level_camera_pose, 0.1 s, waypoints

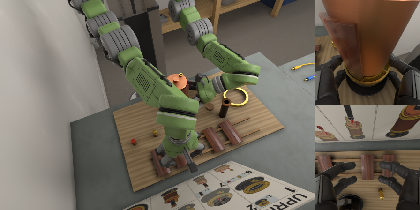R 1 555 191, 0 100 0, -94 0 -35, 49, tips 18 -32 131, 18 33 131, -18 32 131, -18 -32 131. L 10 570 417, -88 47 1, 2 0 100, 89, tips 18 52 147, 18 -53 146, -18 -48 146, -18 47 146. Base. Camera 620, -11 81 57, 99 13 0
R500639298500600500406500465049t500500500i500500500m500500500r500500500 L503642354412547501502500600089t500500500i500500500m500500500r500500500 B500500500

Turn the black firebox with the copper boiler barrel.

R500638298t500500499 L502642354412547504504500600074t500490500i500513500m500512500r500487499
